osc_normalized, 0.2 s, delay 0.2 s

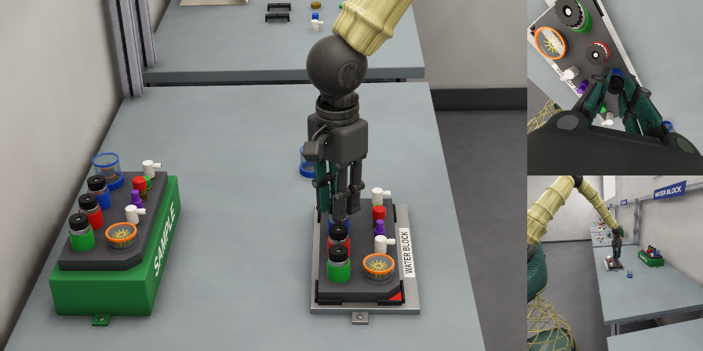R 772 -72 955, 0 1 -100, 28 -96 -1, 23. Camera 1275 919 1684, -31 -80 -52, -92 39 -5

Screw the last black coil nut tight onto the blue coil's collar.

[0.000, -0.002, 0.003, 0.009, -0.002, 0.660, 0.31]
